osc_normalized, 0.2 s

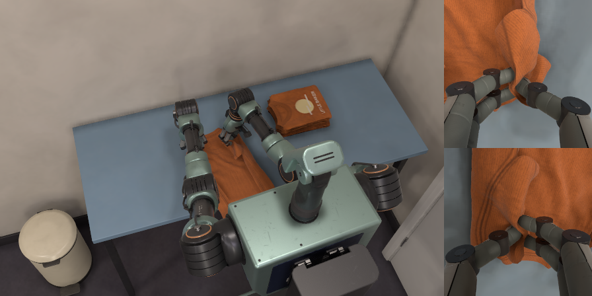R 624 -54 54, 3 14 -99, -34 93 12, 0, tips 0 -5 142, 12 8 145, -12 8 145. L 632 85 60, -1 -7 -100, -2 100 -7, 0, tips 0 5 142, 12 -8 145, -12 -8 145. Base. Camera -356 367 1616, 51 -20 -84, -36 -93 1

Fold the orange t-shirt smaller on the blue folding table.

[-0.005, 0.027, 0.019, 0.052, -0.006, 0.038, 1.00, 0.000, 0.000, 0.000, 0.000, 0.000, 0.000, 0.000, 0.000, 0.000, -0.007, -0.017, 0.006, -0.023, 0.001, -0.012, 1.00, 0.000, 0.000, 0.000, 0.000, 0.000, 0.000, 0.000, 0.000, 0.000, 0.000, 0.000, 0.000]
